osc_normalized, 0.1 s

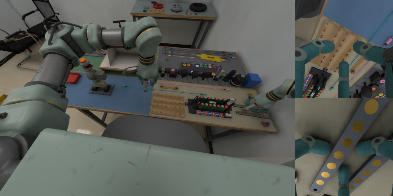R 475 -635 0, 0 1 -100, -100 4 0, 42, tips 0 -30 133, 25 14 132, -25 14 133. L 404 55 221, 0 0 -100, 50 87 0, 33, tips 0 24 146, 21 -12 146, -22 -13 147. Base. Camera 93 8 617, 51 8 -86, 14 -99 0

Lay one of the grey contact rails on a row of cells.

[0.004, 0.001, -0.001, 0.000, 0.000, 0.000, 0.48, 0.000, 0.033, 0.005, -0.029, -0.015, -0.003, 0.027, -0.014, -0.001, 0.000, 0.000, 0.000, 0.000, 0.000, 0.000, 0.53, 0.000, 0.000, 0.000, 0.000, 0.000, 0.000, 0.000, 0.000, 0.000, 0.000, 0.000, 0.000]
